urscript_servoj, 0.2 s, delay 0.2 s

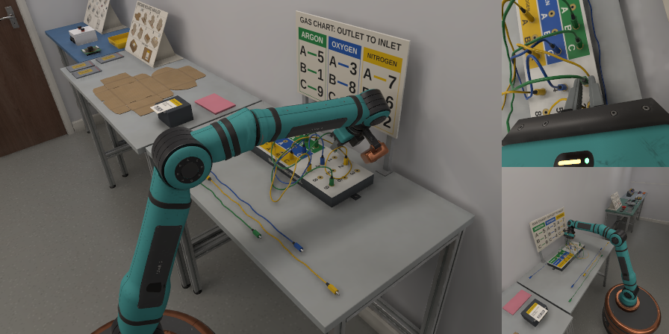R joints 8 18 80 34 88 77, 834 19 968, -2 56 -83, 100 3 0, 13. Base. Camera 20 -823 1717, 41 71 -57, 83 -55 -8
servoj([0.1354, 0.3214, 1.3890, 0.5859, 1.5432, 1.3518])
rq_move(224)
set_base([0.000, 0.000, 0.0000])

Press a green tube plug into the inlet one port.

servoj([0.1357, 0.3217, 1.4017, 0.5843, 1.5330, 1.3452])
rq_move(254)
set_base([0.000, 0.000, -0.0002])
